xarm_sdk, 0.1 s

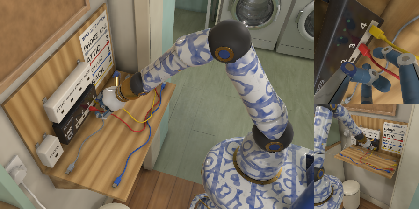R 653 -10 77, 72 0 -69, -69 -1 -72, 30, tips 0 28 102, 18 10 146, -18 11 146. Base. Camera 223 568 827, 22 -65 -73, -95 -33 0
arm.set_servo_cartesian([653.2, -10.3, 77.0, -134.0, -0.7, -89.6])
arm.set_gripper_position(182)
arm.move_thumb(0.0, 27.7, 102.1)
arm.move_index(18.2, 10.1, 146.4)
arm.move_middle(-18.4, 10.5, 146.3)
base.move(0.0, 0.0, 0.0)

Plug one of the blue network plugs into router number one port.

arm.set_servo_cartesian([637.5, -0.2, 92.9, -133.0, -0.4, -85.6])
arm.set_gripper_position(187)
arm.move_thumb(0.0, 28.7, 102.1)
arm.move_index(18.5, 10.5, 146.1)
arm.move_middle(-18.2, 10.5, 146.3)
base.move(0.1, 0.0, 0.0)
